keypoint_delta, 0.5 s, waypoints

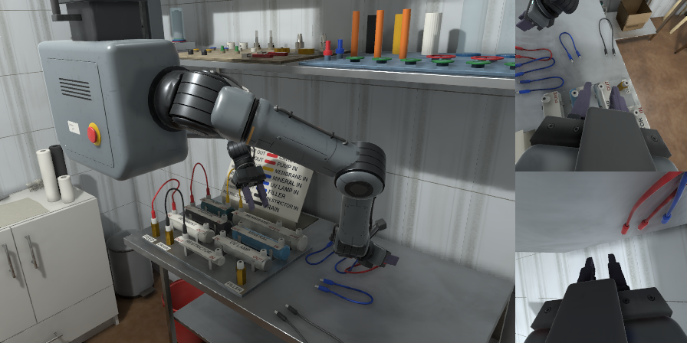R 381 694 1068, 73 52 44, -52 0 86, 27. L -15 551 1173, 29 69 -66, -92 0 -40, 36. Base. Camera 1615, -1 35 94, 100 3 0

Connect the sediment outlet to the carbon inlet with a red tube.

R500515508503495501503495501 L500499500501499500501499500 B500500500
